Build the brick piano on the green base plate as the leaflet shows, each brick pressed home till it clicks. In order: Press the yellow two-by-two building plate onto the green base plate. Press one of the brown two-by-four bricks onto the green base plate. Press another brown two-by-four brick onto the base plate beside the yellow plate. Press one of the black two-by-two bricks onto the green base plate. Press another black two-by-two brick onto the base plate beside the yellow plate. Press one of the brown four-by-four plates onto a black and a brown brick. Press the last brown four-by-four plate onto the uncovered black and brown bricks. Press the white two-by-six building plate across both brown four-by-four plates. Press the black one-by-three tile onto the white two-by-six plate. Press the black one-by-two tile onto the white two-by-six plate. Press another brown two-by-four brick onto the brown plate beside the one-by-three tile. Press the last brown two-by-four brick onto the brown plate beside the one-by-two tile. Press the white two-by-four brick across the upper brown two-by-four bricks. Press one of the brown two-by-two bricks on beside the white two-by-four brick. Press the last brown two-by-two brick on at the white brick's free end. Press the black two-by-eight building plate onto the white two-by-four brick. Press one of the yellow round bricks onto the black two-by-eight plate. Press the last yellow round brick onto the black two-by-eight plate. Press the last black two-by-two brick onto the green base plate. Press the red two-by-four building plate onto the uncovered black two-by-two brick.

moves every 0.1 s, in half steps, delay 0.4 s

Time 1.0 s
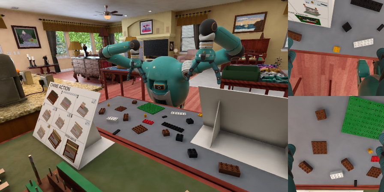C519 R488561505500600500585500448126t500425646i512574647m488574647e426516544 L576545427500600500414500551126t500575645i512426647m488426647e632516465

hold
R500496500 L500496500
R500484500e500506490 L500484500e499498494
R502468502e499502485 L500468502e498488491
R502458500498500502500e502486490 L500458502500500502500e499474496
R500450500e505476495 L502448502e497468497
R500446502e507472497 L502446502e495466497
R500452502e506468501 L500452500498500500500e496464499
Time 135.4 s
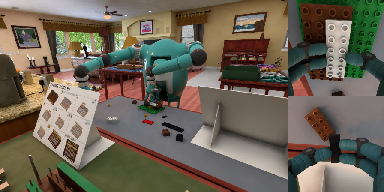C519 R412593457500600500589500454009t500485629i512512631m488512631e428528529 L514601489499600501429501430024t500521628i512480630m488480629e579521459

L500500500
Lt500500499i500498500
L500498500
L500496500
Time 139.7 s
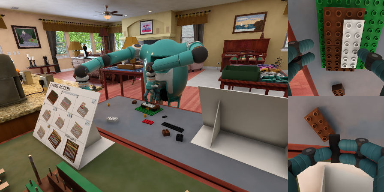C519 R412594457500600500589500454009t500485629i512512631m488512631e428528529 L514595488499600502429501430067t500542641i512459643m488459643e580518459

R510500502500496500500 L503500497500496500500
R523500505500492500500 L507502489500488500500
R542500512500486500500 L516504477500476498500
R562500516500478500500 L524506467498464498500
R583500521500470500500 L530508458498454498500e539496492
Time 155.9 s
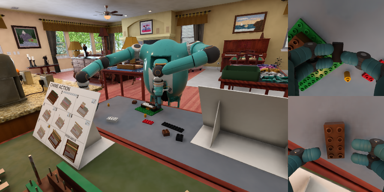C519 R409603465500600500600500507042t500470630i512529630m488529630e424532536 L521598469500600500491500400010t500515629i512489630m488489631e591518457

L456498560500546500500
L467504546500536502500
L482512525500526502500
L494516509500516500500
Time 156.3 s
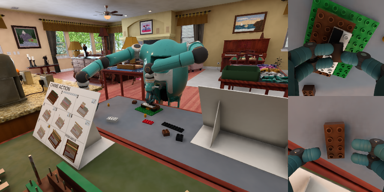C519 R409603465500600500600500507042t500470630i512529630m488529630e424532536 L509596485500600500448500415010t500515629i512489630m488489631e576518460

L498512502
hold
hold
hold
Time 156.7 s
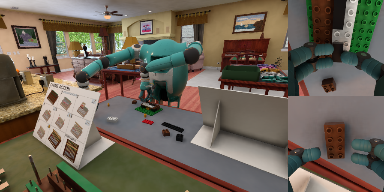C519 R409603465500600500600500507042t500470630i512529630m488529630e424532536 L504598491500600500431500428010t500515629i512489630m488489631e569520462

R500504500
R500510500
R500518502
R500522502
R500520502
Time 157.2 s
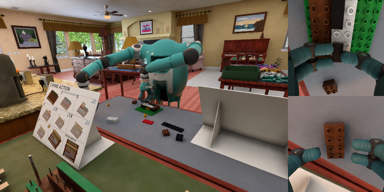C519 R409604465500600500600500506042t500470630i512529630m488529630e424532536 L504598491500600500431500428010t500515629i512489630m488489631e569520462

R500514502
hold
hold
Rt500505500i500496500m500496500
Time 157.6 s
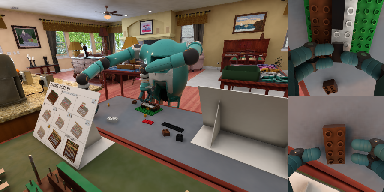C519 R409608465500600500600500507042t500470630i512529630m488529630e425534536 L504598491500600500431500428010t500515629i512489630m488489631e569520462

Rt500506500i500495500m500495500
hold
Rt500503500i500495500m500495500
Ri500495500m500495500
Rt500502500i500495500m500495500
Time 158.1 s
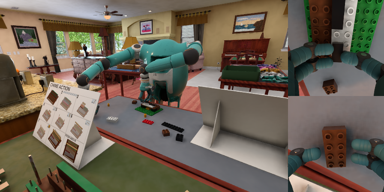C519 R409608465500600500600500507038t500472630i512528630m488528630e425535536 L504598491500600500431500428010t500515629i512489630m488489631e569520462

Rt500503499i500495500m500495500
Rt500499499i500500501m500500501 Lt500491494i500505498
Rt500502498i500498499m500498499
hold
